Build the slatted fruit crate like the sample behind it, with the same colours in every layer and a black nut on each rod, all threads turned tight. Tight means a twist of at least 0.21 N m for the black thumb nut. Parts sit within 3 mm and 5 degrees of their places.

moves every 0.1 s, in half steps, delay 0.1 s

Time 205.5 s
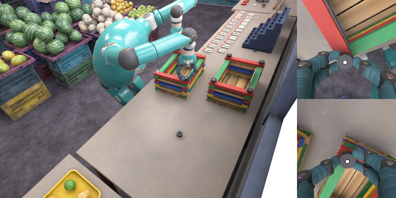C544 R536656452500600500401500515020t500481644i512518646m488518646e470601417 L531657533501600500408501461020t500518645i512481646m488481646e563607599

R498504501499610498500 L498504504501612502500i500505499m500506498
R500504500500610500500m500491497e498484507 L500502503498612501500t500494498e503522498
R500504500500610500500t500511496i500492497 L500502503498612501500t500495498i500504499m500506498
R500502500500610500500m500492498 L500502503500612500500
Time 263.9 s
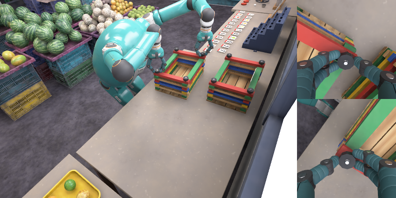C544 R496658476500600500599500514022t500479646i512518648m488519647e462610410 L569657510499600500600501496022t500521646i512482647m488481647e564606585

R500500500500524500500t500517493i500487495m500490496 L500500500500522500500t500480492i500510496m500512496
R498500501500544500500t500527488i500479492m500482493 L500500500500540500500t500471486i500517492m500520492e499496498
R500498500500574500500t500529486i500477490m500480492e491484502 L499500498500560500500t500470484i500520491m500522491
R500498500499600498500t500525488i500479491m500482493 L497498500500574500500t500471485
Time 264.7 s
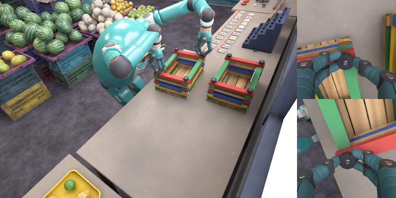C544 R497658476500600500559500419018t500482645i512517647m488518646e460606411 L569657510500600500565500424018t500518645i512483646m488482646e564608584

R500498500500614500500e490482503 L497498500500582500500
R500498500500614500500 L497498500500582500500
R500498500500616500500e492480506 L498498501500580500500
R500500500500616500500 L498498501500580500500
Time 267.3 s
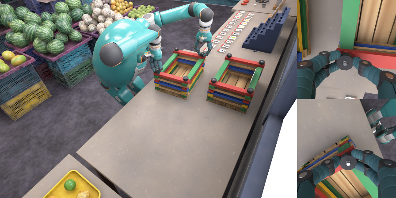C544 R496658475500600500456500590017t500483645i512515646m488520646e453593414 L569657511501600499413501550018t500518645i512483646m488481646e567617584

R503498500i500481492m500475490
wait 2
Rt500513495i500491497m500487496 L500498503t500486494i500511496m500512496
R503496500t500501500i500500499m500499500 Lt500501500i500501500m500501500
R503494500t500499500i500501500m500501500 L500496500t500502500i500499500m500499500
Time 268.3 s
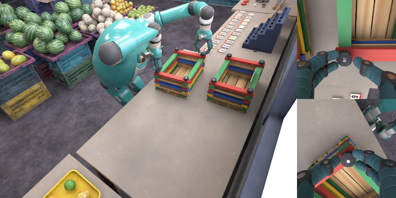C544 R497654475500600501462499593024t500479645i512518646m488524646e452591415 L569653511500600500417500556026t500521646i512479646m488478647e566615584

R461432472t500482501i500520500m500515500e448508485 L478436567t500517500i500483500m500484500e483448563
R445438461i500513500m500510500e434520480 L473442584e481456580
R436446456498500501500e425524482 L471450590e479474581
R439454456 L473458586e480484576
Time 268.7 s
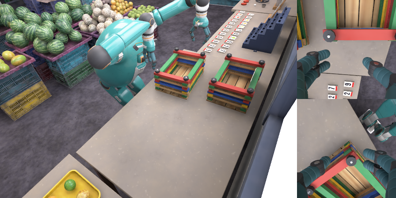C544 R487640468500600501462499592059t500462646i512538647m488538647e441593412 L564640526501600499417501556059t500538646i512463646m488462647e563604596

R449460463 L476462574
R465472474t500499500 L483472553t500501500
R479484483 L490484533
R491492492 L497492515
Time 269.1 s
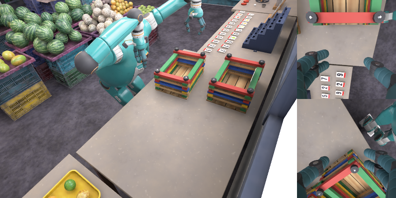C544 R477633461500600500462500592061t500460646i512538647m488539647e428597410 L559633541501600499417501556061t500540646i512461646m488461647e558601610

hold
R500500500
hold
hold
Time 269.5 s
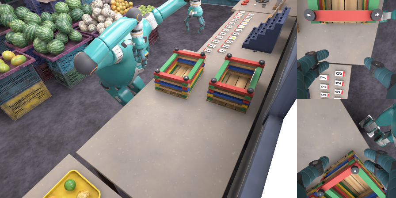C544 R476632461500600500462500592061t500460646i512538647m488539647e427597410 L559632542501600500417501556062t500540646i512461646m488461647e558601612

hold
hold
hold
hold
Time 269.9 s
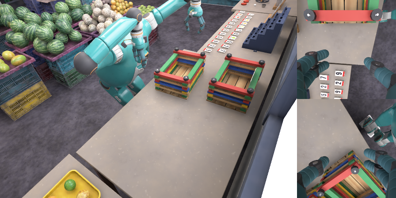C544 R476632461500600500462500592061t500460646i512538647m488539647e427597410 L559632542500600500417501556062t500540646i512461646m488461647e558601612

done
